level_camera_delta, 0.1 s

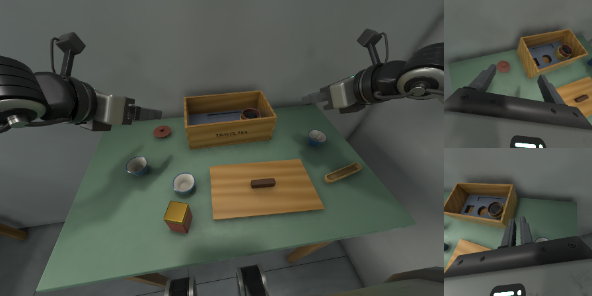R 227 256 394, -39 64 66, 86 0 51, 10. L -190 242 328, 28 64 71, 93 0 -37, 88. Base. Head -9 49. Camera 415, 0 75 66, 100 0 0

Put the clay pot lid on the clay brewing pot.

R500500500500500500501 L496531528500500501482 B500500500
